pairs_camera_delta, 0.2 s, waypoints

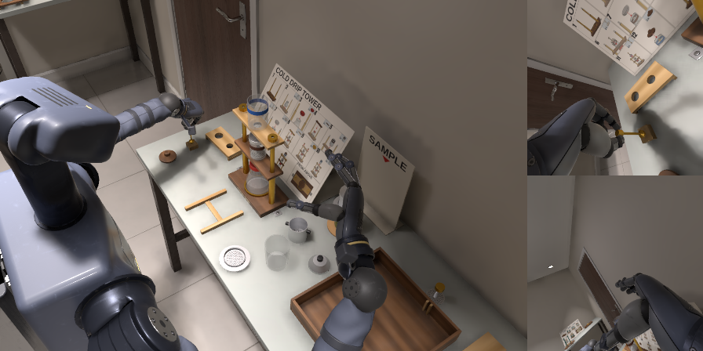R 91 8 927, -70 -48 53, 63 -77 13, 96, tips 15 -12 123, 21 106 124, 4 106 125, -13 107 122, -28 104 102. L -257 -175 1736, -27 42 87, -73 50 -47, 1, tips 15 -36 124, 17 -60 125, 7 -44 70, -10 -40 61, -21 -40 55. Base. Camera 1251, 0 -68 -73

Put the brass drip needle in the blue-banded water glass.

R: position x=+0 y=+0 z=+0 | L: position x=+9 y=-20 z=-27 rotation rx=+0.0 ry=+0.8 rz=+0.9 grip=-1 thumb thumb_x=+1 thumb_y=-9 thumb_z=-3 index index_x=+1 index_y=+10 index_z=-3 middle middle_x=+0 middle_y=+0 middle_z=-2 ring ring_x=+0 ring_y=+0 ring_z=-2 little little_x=+0 little_y=+0 little_z=-2 | base forward=+0 left=+0 turn_left=+0.0
